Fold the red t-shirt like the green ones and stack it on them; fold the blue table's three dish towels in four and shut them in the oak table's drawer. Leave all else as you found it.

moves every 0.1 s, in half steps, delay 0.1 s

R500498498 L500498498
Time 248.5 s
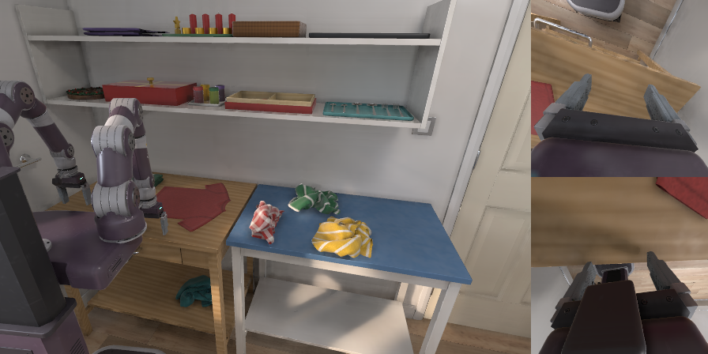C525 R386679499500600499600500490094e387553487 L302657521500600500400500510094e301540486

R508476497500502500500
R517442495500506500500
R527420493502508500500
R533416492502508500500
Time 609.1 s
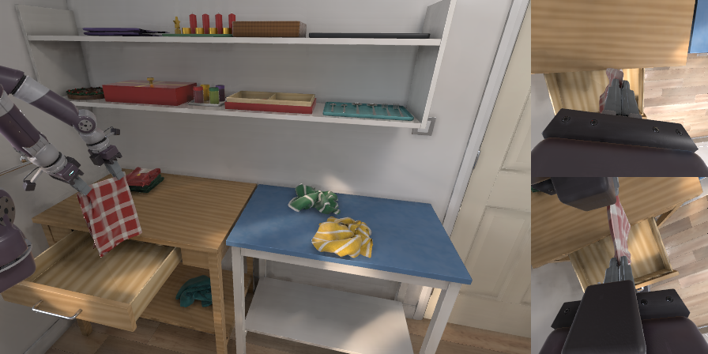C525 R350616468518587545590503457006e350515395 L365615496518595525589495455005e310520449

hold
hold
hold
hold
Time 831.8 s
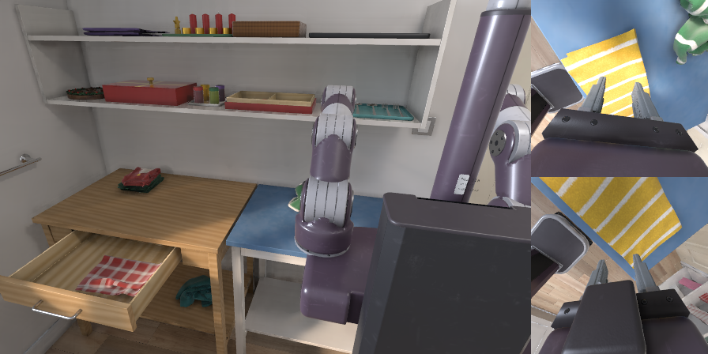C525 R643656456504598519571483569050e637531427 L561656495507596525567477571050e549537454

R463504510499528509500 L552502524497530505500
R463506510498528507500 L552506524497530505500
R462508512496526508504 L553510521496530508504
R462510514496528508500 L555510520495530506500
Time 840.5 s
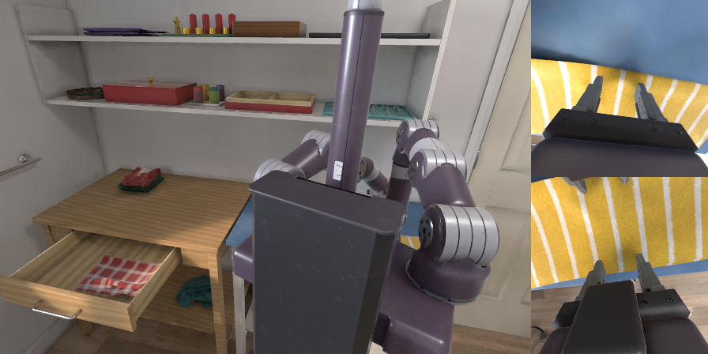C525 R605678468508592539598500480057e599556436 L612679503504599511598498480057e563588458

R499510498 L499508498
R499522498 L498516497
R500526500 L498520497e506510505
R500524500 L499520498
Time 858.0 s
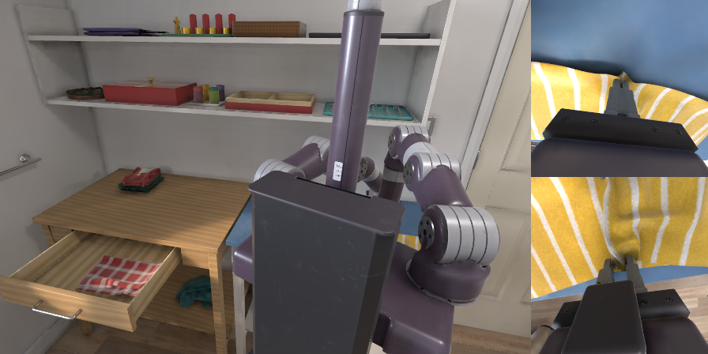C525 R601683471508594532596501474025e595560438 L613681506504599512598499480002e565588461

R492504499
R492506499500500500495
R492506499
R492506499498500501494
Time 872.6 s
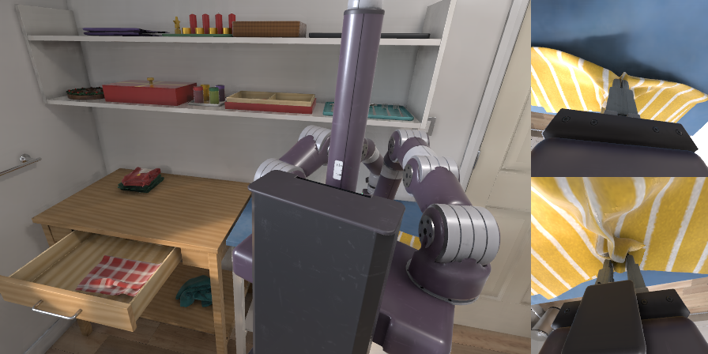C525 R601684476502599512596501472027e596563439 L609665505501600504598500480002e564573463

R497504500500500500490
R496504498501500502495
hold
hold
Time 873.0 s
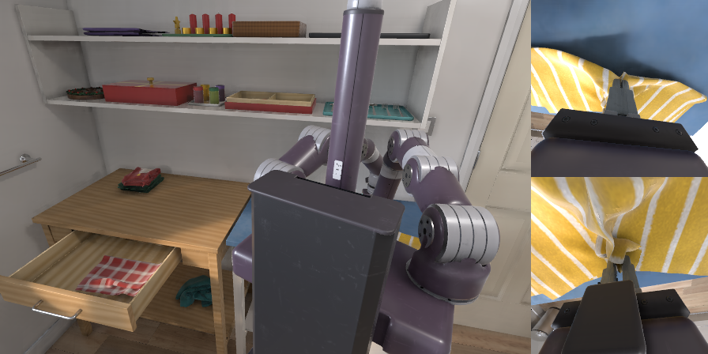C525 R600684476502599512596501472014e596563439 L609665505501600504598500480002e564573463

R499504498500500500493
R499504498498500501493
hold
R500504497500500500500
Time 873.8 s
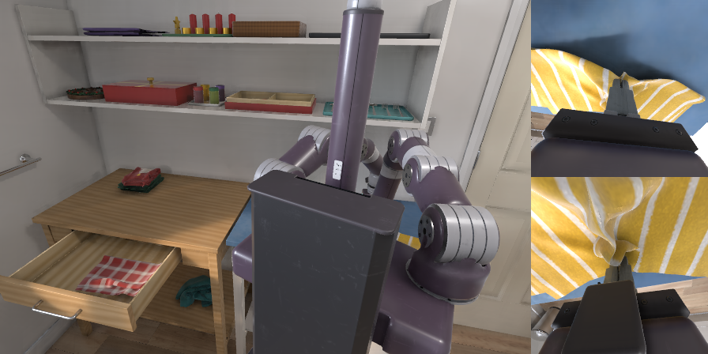C525 R600683476502599512596502472006e596563439 L609665505501600503598500480002e564573463

hold
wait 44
R499492496503500500500
R499480493504500499500
R499472493504498499495
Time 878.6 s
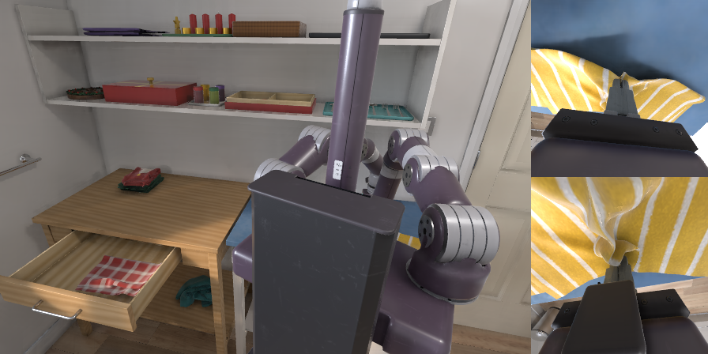C525 R600683476502599513596502472005e596562438 L609665505501600503598500480002e564573463

R499470493507498499500
R501468494507498499500
R501470494504498499500
R499482496
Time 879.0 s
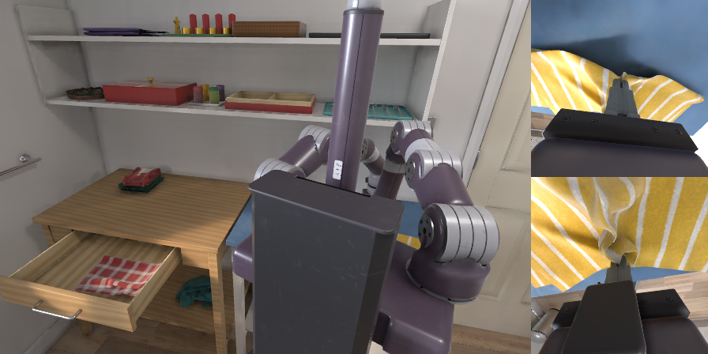C525 R601677475502598518596503473003e596555437 L609665505501600503598500480002e564573463

hold
hold
hold
R499498498
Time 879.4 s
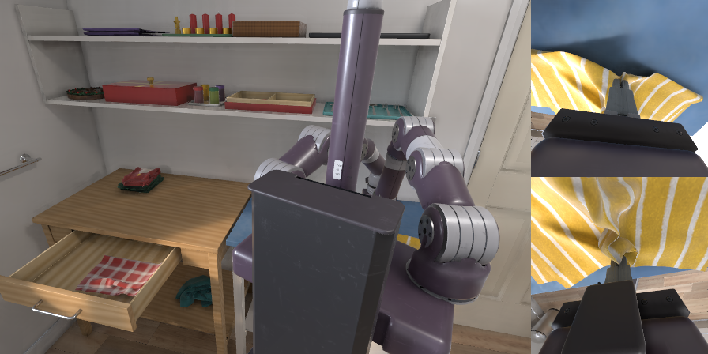C525 R601675474502598518596503474003e596553436 L609665505501600503598500480002e564573463

R499496498502500499500
R499482496506498498500 L498494497502500499500
R501466492512496499500 L498488497505500496500
R500456490513494497500 L498482497508500497500
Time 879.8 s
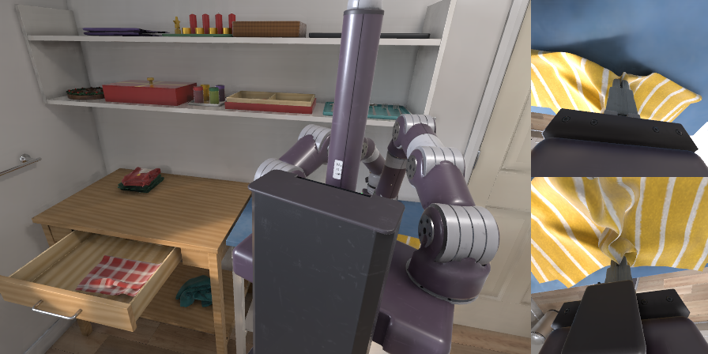C525 R601672474503598522597503475003e596552435 L609665505502600504598499480002e564572463

R500452490512494496500 L498478497509500498500
R500452490514494495500 L498474497508500497500
R500450490514494495500 L499470498506500498500
R497448490512496496500 L498462497506500498500
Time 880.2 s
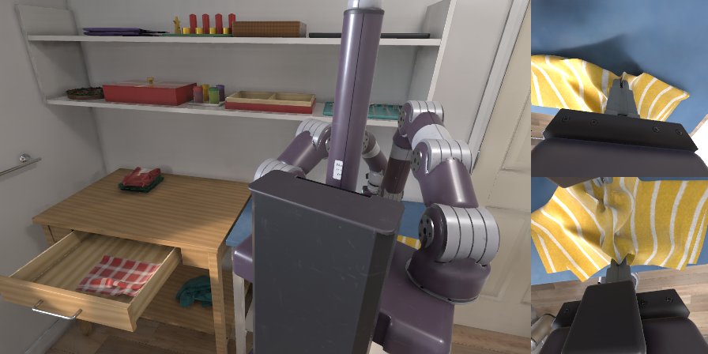C525 R601662472504595532598503479003e596543431 L609660505504599510598498480002e563566461

R496446488509498498500 L497454492509500498500
R496444488509500498500 L497446490510500497500
R497440487509500498500 L497438487508500497500
R496440488509500498500 L496434485508500497500
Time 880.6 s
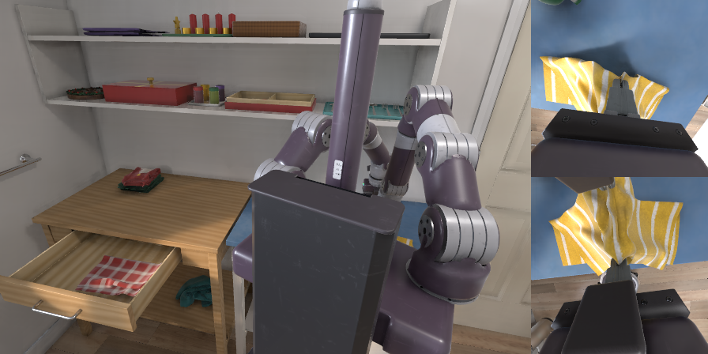C525 R601650470506592539598502480003e595533425 L608650503507598517598497480002e561557457

R496440488509500498500 L497434487509500498500
R496442488507500499500 L496438488507500499500
R496442488507500499500 L496440488506500498500
R496442488 L497440487506500498500
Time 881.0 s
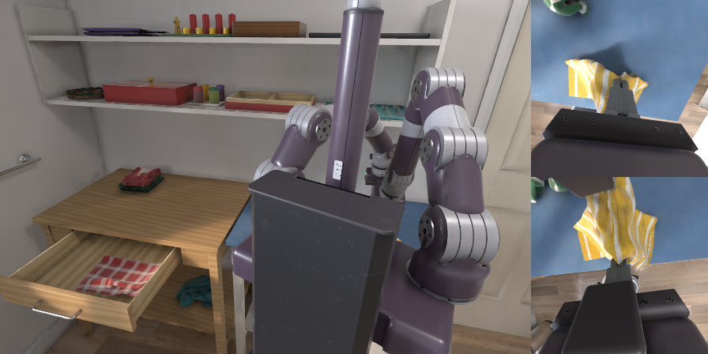C525 R600638468506589545598503480003e593522416 L608637501509597522598496480002e558545452

R496442488504500499500 L497440487504500499500
R497442487506500501500 L496440488504500499500
R497440487507500499500 L496440488506500498500
R495440486506500498500 L497440487506500498500
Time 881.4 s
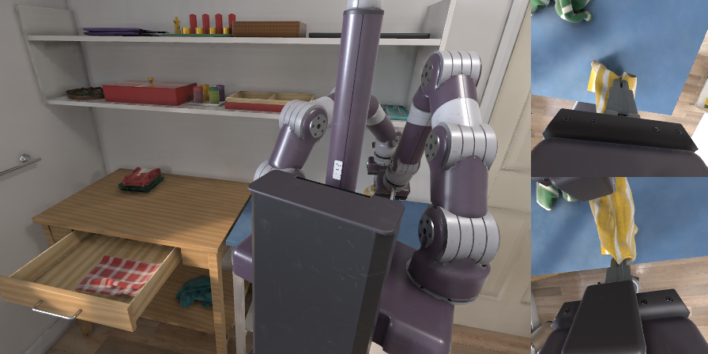C525 R600625465506587548598504480003e592514406 L607624498510596526598495480002e554536447

R495444486504498499500 L497444487504500499500
R495464491 L497462492502500499500
R498486497502500499500
hold
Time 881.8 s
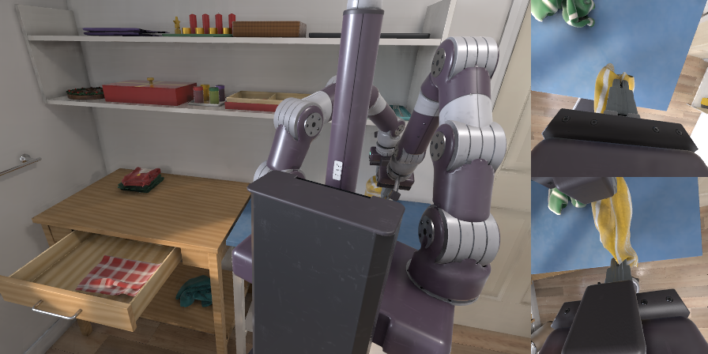C525 R599616463506586551598504481003e591508397 L607615496511595528598495479002e550530443

R500498500
hold
hold
hold
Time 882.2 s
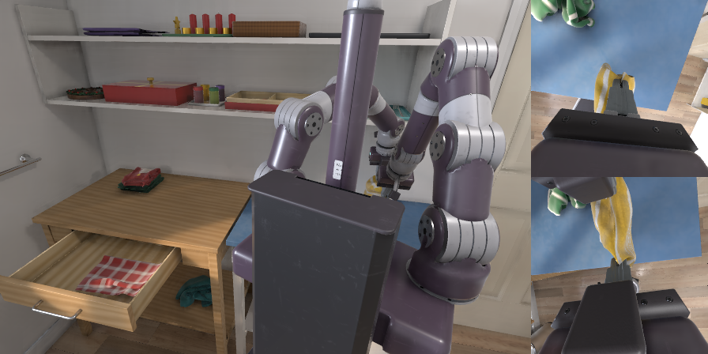C525 R599616464507586551598503481003e591508396 L607615496511595528598495479002e550530444

hold
hold
L500498500
hold
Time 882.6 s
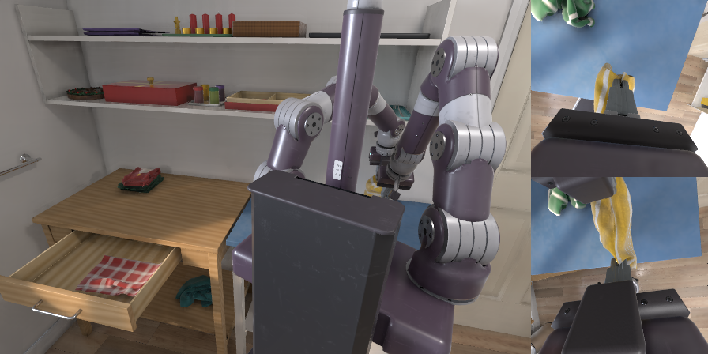C525 R599616464507586551598503481003e591508396 L607615496511595528598495479002e550530444

hold
hold
hold
hold
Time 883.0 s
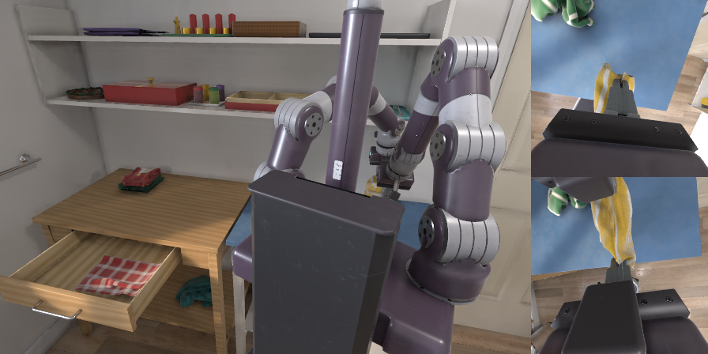C525 R599616464507586551598503481003e591508396 L607615496511595528598495479002e550530444

hold
hold
hold
hold
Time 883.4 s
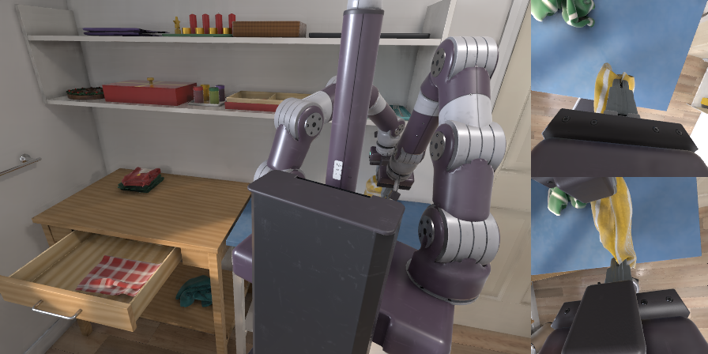C525 R599616464507586551598503481003e591508396 L607615496511595528598495479002e550530444

hold
hold
hold
hold
hold
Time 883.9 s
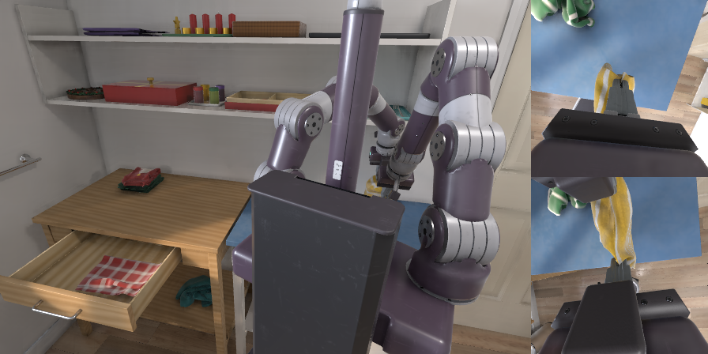C525 R599616464507586551598503481003e591508396 L607615496511595528598495479002e550530444

B498502500
B494507501
B487514502
L492496499502500499500 B481522503
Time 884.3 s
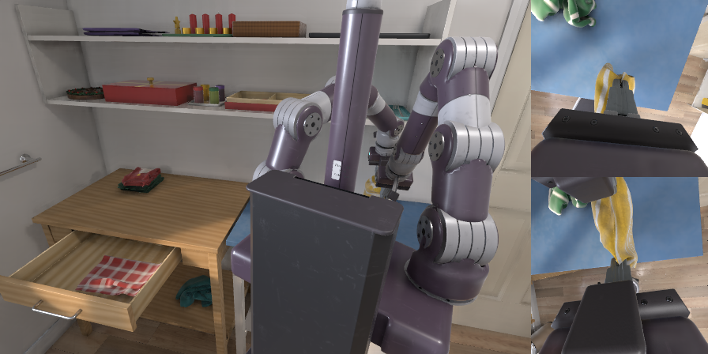C525 R597616463507586551598504481003e589507396 L605615496511595528598495480002e549530443

L489496499 B475528504
B469534505
B464539505
B461544505
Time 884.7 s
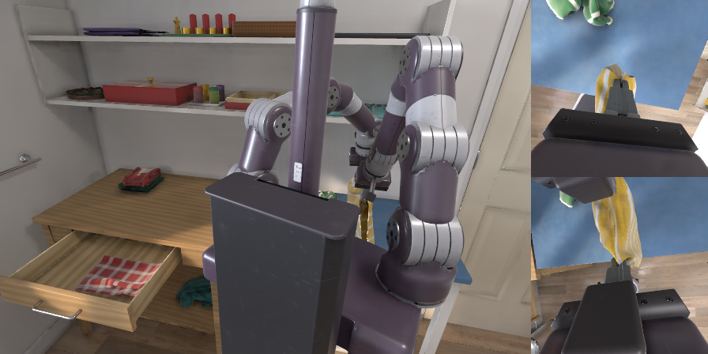C525 R578616461506586551598503483003e573507394 L585615494511595529598495481002e532530441

B458547506
B455549507
B454551507
B454552507
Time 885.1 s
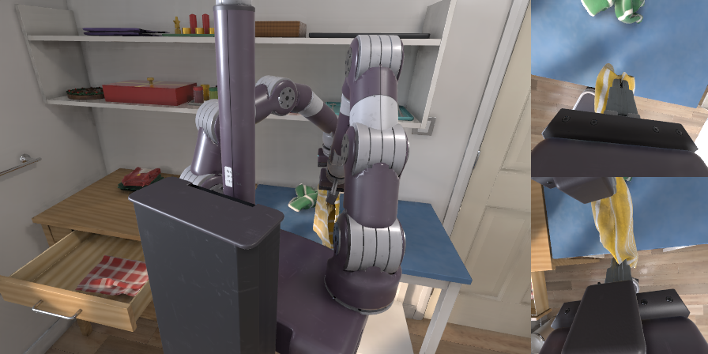C525 R549616458505586551599503484003e547507391 L556615491510595529598495483002e505530437

B454551507
B455549507
R499498498 B458546507
B462543506
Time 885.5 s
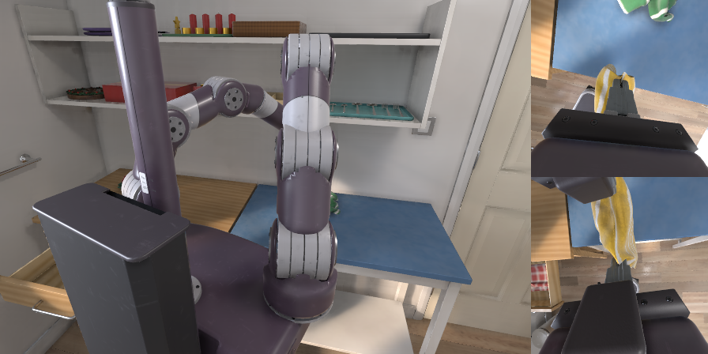C525 R521616454505586551599503486003e517508387 L527615488510595529599495484002e474530432

B466538505
B471532504
B476526504
B483520503
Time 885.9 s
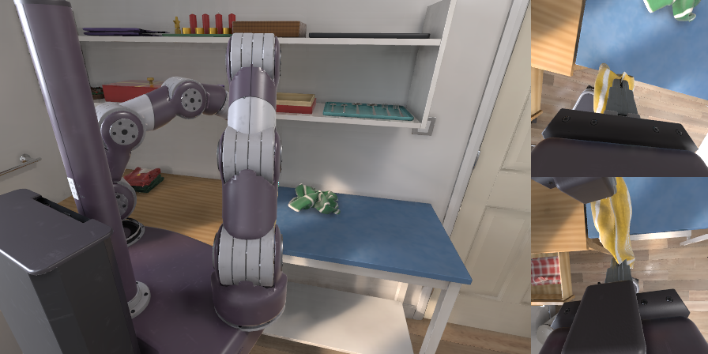C525 R498616451504586551599503488003e495508383 L503615484510595529599494486002e451530428

B489513502
B495506500
B498504500
B498508501
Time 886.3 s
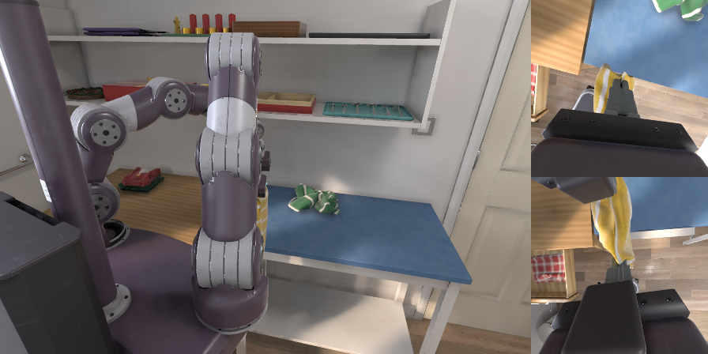C525 R489616449504586551599503488003e486508382 L494615483509595529599494487002e443530426

B496515502
B495523502
B493530503
B491536503
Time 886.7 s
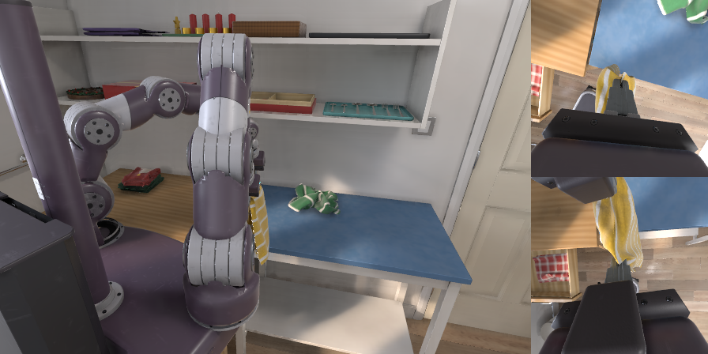C525 R484616451503586551599504489003e480508384 L489615484509595529599495487002e436530428

B490541504
B489546505
B487552505
B486557505
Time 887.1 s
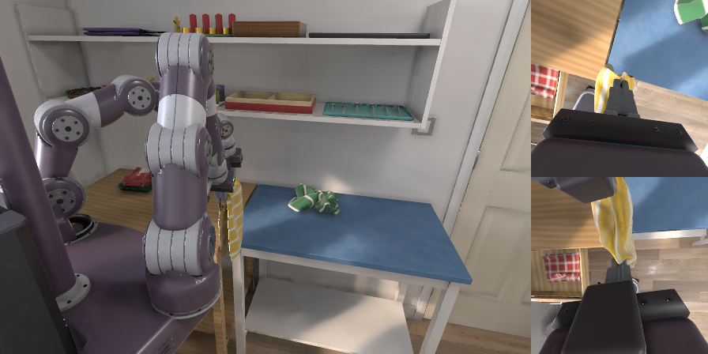C525 R462616458502586551599504490003e463508389 L467615491508595529599495488002e418530432

B485561506
B484564506
B483566506
B483568507
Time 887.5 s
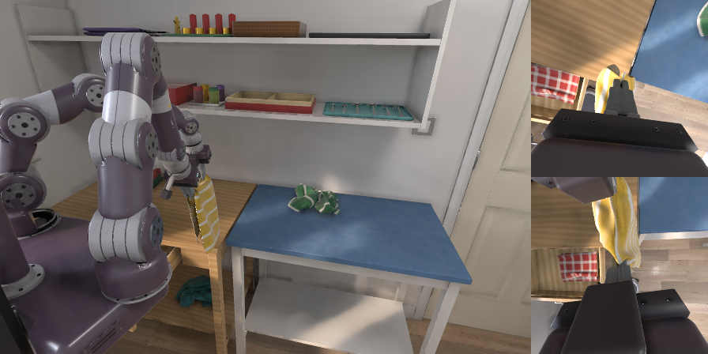C525 R433616465501586551600503492003e436508397 L437615499508595530599495490002e391530439

B483570507
B483571507
B482571507
B482570507
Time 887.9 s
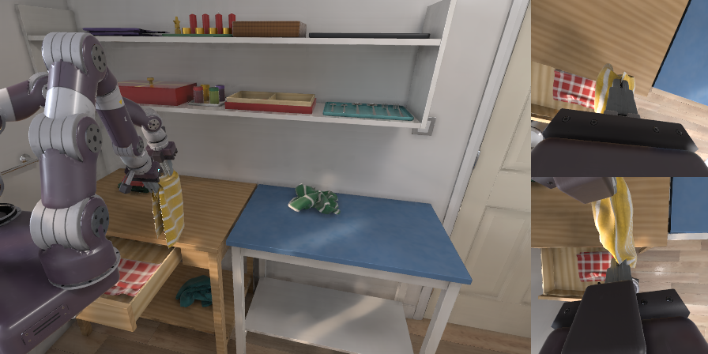C525 R401616474500586551600503494003e405508405 L404615507507595530600495492002e359530446

B483569506
B484566506
B484563506
B485560506
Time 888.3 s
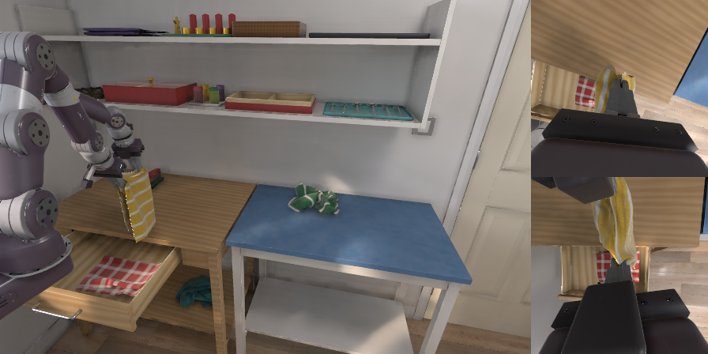C525 R369616481500586551600503496003e375508412 L372615514507595530600495494002e328530453

B486556506
B488551505
B489546504
B490540504
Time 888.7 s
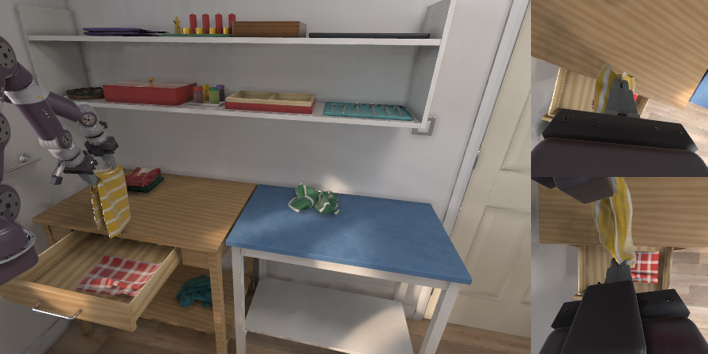C525 R344616486499586551600503497003e350508418 L346615520507595530600494496002e302530458

B491535504
B493529503
B495522502
B497514501
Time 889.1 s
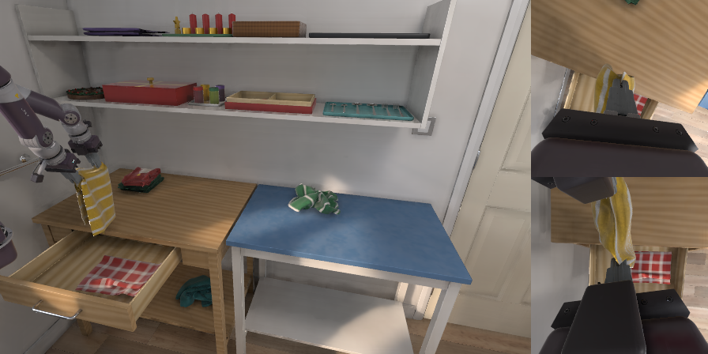C525 R330616489498586551600503498003e334508421 L332615523506595530600494497002e286530461

B498508500
hold
hold
hold
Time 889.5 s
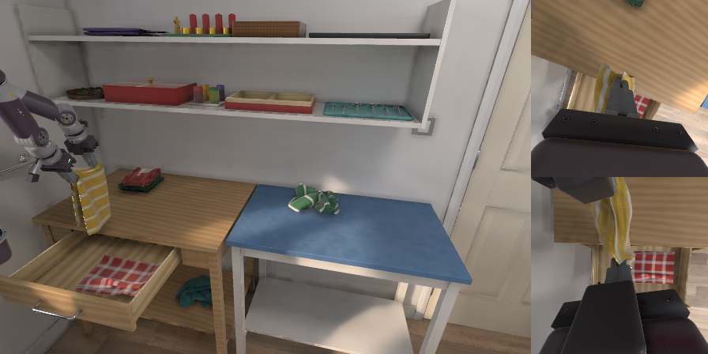C525 R326616490498586551600503498003e329508422 L328615523506595530600495497002e281530461

hold
hold
hold
R499498498
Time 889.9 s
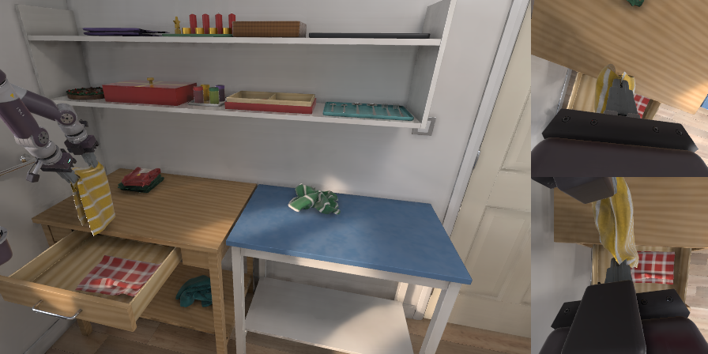C525 R326616490498586551600503498003e329508422 L328615523506595530600495497002e281530461

hold
hold
hold
hold
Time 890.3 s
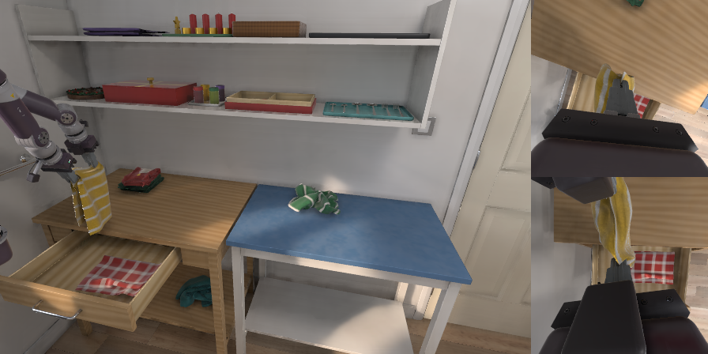C525 R326616490498586551600503498003e329508422 L328615523506595530600495497002e281530461

hold
hold
hold
hold
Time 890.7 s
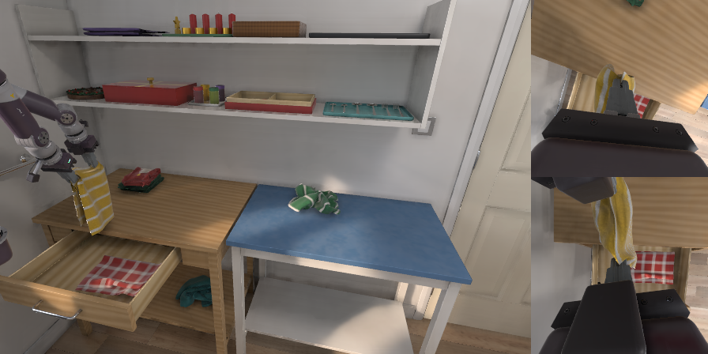C525 R326616490498586551600503498003e330508422 L328615523506595530600495497002e281530461

hold
hold
hold
hold
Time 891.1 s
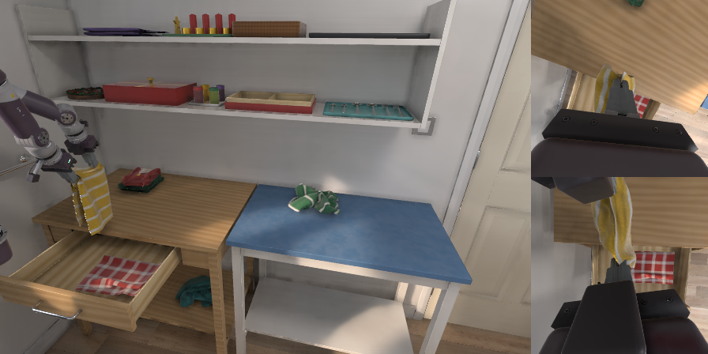C525 R326616490498586551600503498003e330508422 L328615523506595530600495497002e281530461

hold
hold
hold
hold
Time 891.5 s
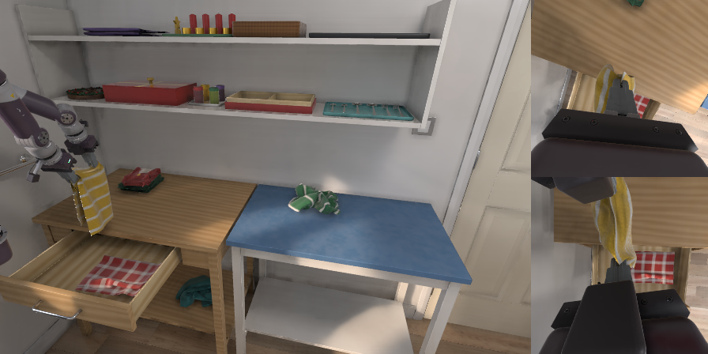C525 R326616490498586551600503498003e330508422 L328615523506595530600495497002e281530461

hold
hold
hold
hold
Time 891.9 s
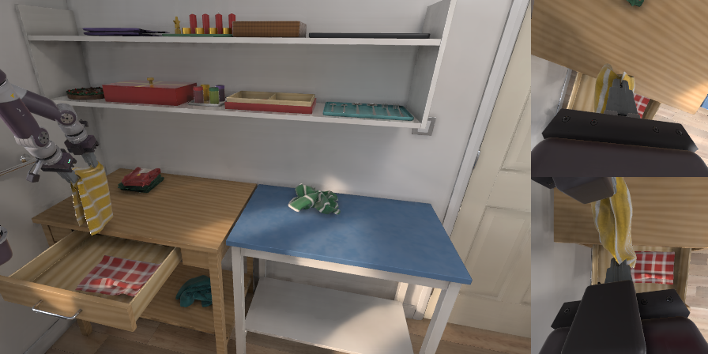C525 R326616490498586551600503498003e330508422 L328615523506595530600495497002e281530461

hold
hold
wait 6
R486498491498502501500 L491498491498504501500
R472498485495506503500 L484498483496506502500
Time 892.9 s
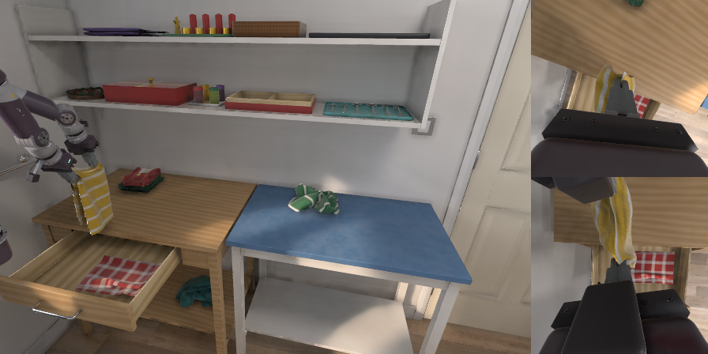C525 R326616490498586551600503498003e330508422 L328615523506595530600495496002e281530461

R466498482492506502500 L481498481496506502500
R464498483492506502500 L479498482498506501500
R465496485494506501500e482498496 L479500482496508500500e485490492
R464496487494508501500e484504486 L479502482496508500500
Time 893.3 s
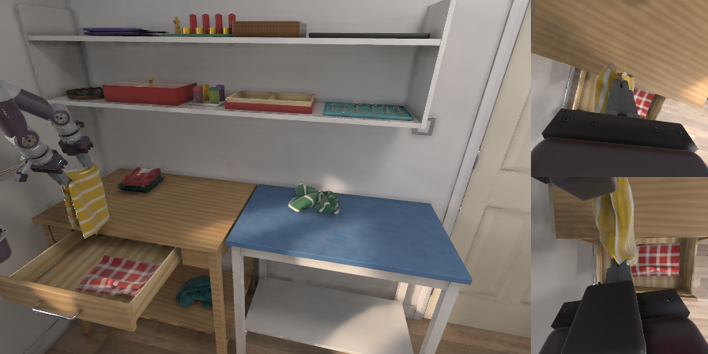C525 R319616486500588547600504493003e326506423 L324614520507596528600495491002e279527460

R462498479492508502500 L478502480496508502500
R457496475490510503500 L477496478496510502500
R456502476489512501500 L469504476494512501500
R453508475488512499500 L464506474492512502500
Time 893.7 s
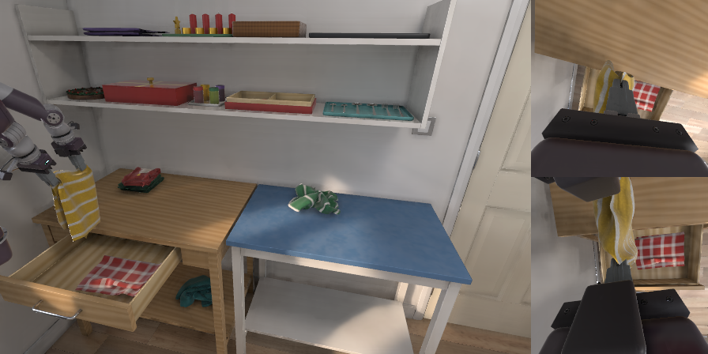C525 R313616483502590543599504487003e322506420 L319615516508597525599496485002e275525457

R453516470487508500500 L461514473492508502500
R455526470488502502500 L461526473493504504500
R460540471488500504500 L463540472495500503500
R464552474488500504500 L464548474495500503500
